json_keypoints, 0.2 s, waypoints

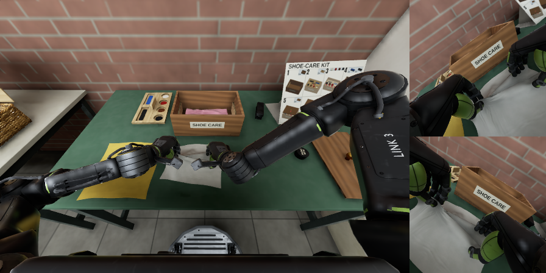R 400 -20 38, 14 20 -97, 98 9 16, 39, tips 15 20 124, 21 74 126, 4 74 125, -13 74 121, -28 76 109. L 409 116 61, 18 -16 -97, -97 16 -21, 0, tips 16 -41 123, 21 -55 125, 4 -54 125, -12 -50 121, -27 -52 109. Base. Head 0 49. Camera 100 1 526, 66 0 -75, 0 -100 0
{"right": {"points": [383.1, -44.7, 154.4, 370.8, -23.0, 33.4, 428.6, -17.9, 42.7], "thumb": [14.9, 19.8, 124.2], "index": [21.0, 73.5, 125.7], "middle": [3.7, 73.7, 125.5], "ring": [-12.7, 73.8, 121.3], "little": [-27.8, 76.2, 108.9]}, "left": {"points": [387.3, 134.6, 178.0, 399.5, 117.5, 59.4, 418.8, 114.4, 63.5], "thumb": [15.7, -40.7, 122.8], "index": [21.0, -55.2, 124.7], "middle": [4.4, -53.8, 124.5], "ring": [-12.2, -50.4, 121.4], "little": [-27.1, -52.1, 109.4]}, "base": [0.0, 0.0, 0.000], "head": [0.001, 0.852]}

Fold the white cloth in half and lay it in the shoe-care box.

{"right": {"points": [387.0, -43.7, 147.1, 372.2, -20.4, 26.9, 428.6, -15.4, 34.4], "thumb": [14.8, 20.0, 124.2], "index": [21.0, 72.7, 125.4], "middle": [3.7, 72.7, 125.5], "ring": [-12.7, 73.5, 121.3], "little": [-27.7, 76.1, 108.9]}, "left": {"points": [387.2, 134.5, 178.0, 399.4, 117.5, 59.5, 418.8, 114.3, 63.6], "thumb": [16.4, -52.3, 118.5], "index": [20.4, -47.0, 121.6], "middle": [3.8, -51.2, 123.1], "ring": [-12.2, -50.9, 121.3], "little": [-27.0, -52.1, 109.4]}, "base": [0.0, -0.1, 0.000]}
